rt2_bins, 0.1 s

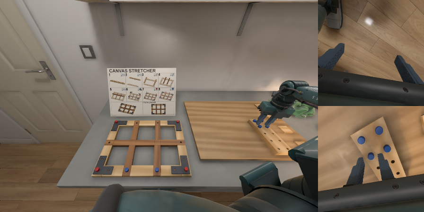R 293 -676 905, 0 0 -100, -57 -82 0, 30. L 21 369 402, 1 -1 -100, -1 100 -1, 110. Base. Head -20 39. Camera 110 -29 1342, 73 -27 -63, -34 -94 0

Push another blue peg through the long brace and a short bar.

0 128 128 124 128 128 128 185 128 128 128 128 128 128 0 128 128 128 128 128
